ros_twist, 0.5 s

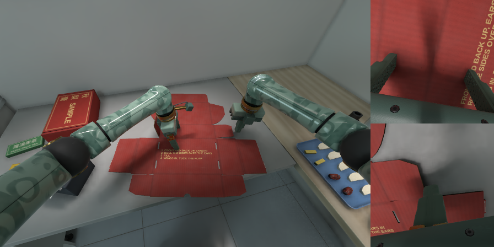R 573 -219 39, 0 9 -100, -1 -100 -9, 0. L 554 34 17, 0 -23 -97, -100 2 0, 100. Base. Head 0 48. Camera 146 0 547, 67 0 -74, 0 -100 0

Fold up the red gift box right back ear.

right_twist: {linear: {x: -0.001, y: -0.005, z: -0.043}, angular: {x: 0.01, y: 0.00, z: 0.00}}
right_gripper: {position: 0.000}
left_twist: {linear: {x: 0.000, y: 0.000, z: 0.000}, angular: {x: 0.00, y: 0.00, z: 0.00}}
left_gripper: {position: 0.100}
cmd_vel: {linear: {x: 0.000, y: 0.000}, angular: {z: 0.000}}
head: {pan: 0.00, tilt: 0.00}
